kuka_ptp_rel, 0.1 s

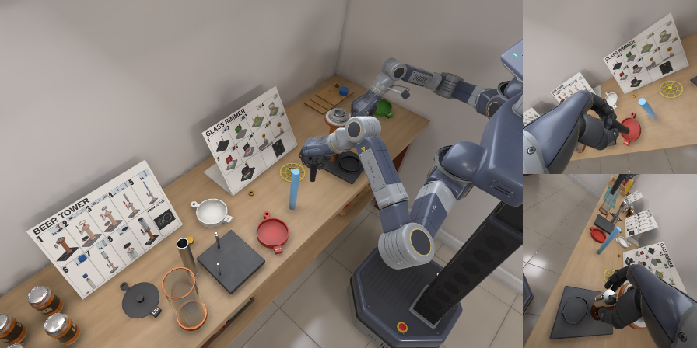R joints 28 71 -67 91 82 -78 -19, 480 -13 253, 0 -2 -100, 26 97 -2, 39, tips 15 20 124, 24 74 125, 6 74 125, -10 41 64, -22 40 57. L joints 90 98 -61 112 85 -84 38, 416 380 380, 0 0 -100, -97 -25 0, 15, tips 14 -31 124, 23 -61 125, 5 -61 125, -10 -43 56, -22 -42 51. Torso joints 606. Base. Camera 14 1026 1196, 46 -47 -76, -71 -70 0

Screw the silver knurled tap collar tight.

R: PTP_REL {A1 -2.67, A2 1.30, A3 0.51, A4 -5.95, A5 5.43, A6 -4.28, A7 -12.33}
R: GRIP(38.5)
L: GRIP(0.6)
